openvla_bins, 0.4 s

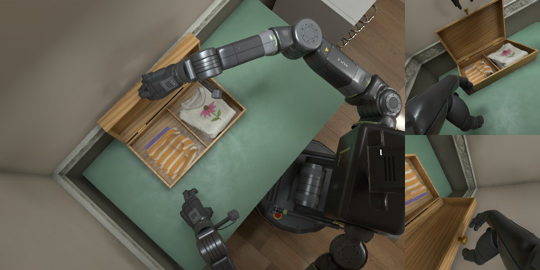R -146 -158 1031, -46 -33 82, -70 71 -11, 50, tips 15 14 124, 24 79 125, 6 79 125, -10 40 66, -22 39 59. L -3 222 1157, 17 -2 99, 70 70 -11, 59, tips 15 -10 124, 24 -84 125, 6 -84 125, -10 -40 66, -22 -39 59. Base. Camera 2115, 0 -15 -99

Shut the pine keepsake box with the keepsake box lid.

118 120 144 128 128 128 133 128 128 128 128 128 128 128 128 128 128 128 128 128 128 128 128 128 128 128 128 128 157 128 128 128 128 128 128 128 128 128 128 128 128 128 128 128 128 128 128
